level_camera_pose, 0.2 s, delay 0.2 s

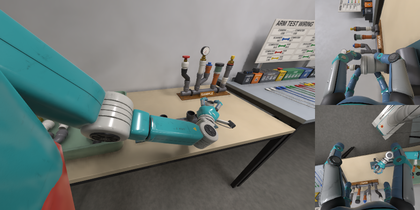R 352 -70 144, 0 100 0, -73 0 68, 126, tips 0 -73 123, 72 0 123, 0 72 123, -72 0 123. L 251 277 425, 47 0 88, 61 72 -33, 44, tips 0 29 122, 28 0 123, 0 -28 122, -30 0 122. Base. Head 43 33. Camera 397, 0 55 84, 100 0 0
R588482286500600500427500568126t500500500i500500500m500500500r500500500 L563569356547500588561572467044t500500500i500500500m500500500r500500500 B500500500 E500500

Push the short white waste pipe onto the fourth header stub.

L563571356547500588561572467021t500466480i458500470m500542470r544500468
